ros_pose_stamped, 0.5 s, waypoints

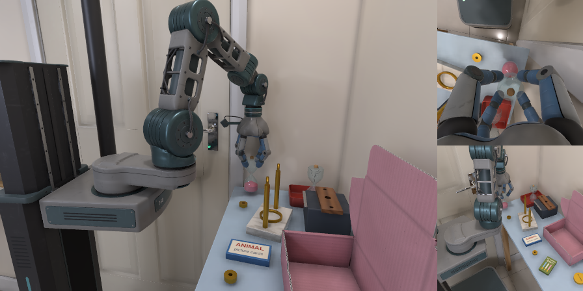R 432 219 125, 0 0 -100, 67 74 0, 43, tips 0 -30 157, 31 0 157, 0 32 157, -30 0 158. Base. Camera 388 -638 406, -8 96 -26, 100 8 0
pose: {position: {x: 0.4316, y: 0.2188, z: 0.1252}, orientation: {x: 0.360, y: 0.933, z: 0.002, w: 0.001}}
gripper: {position: 0.0433}
thumb: {thumb_x: 0.0000, thumb_y: -0.0304, thumb_z: 0.1568}
index: {index_x: 0.0314, index_y: 0.0000, index_z: 0.1575}
middle: {middle_x: 0.0000, middle_y: 0.0319, middle_z: 0.1570}
ring: {ring_x: -0.0305, ring_y: 0.0000, ring_z: 0.1579}
base: {forward: 0.0000, left: 0.0000, turn_left: 0.000}

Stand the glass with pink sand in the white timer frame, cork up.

pose: {position: {x: 0.4284, y: 0.1622, z: 0.1687}, orientation: {x: 0.378, y: 0.926, z: 0.002, w: 0.001}}
gripper: {position: 0.0286}
thumb: {thumb_x: 0.0000, thumb_y: -0.0215, thumb_z: 0.1535}
index: {index_x: 0.0148, index_y: 0.0000, index_z: 0.1513}
middle: {middle_x: 0.0000, middle_y: 0.0171, middle_z: 0.1515}
ring: {ring_x: -0.0127, ring_y: 0.0000, ring_z: 0.1510}
base: {forward: -0.0001, left: 0.0000, turn_left: 0.000}
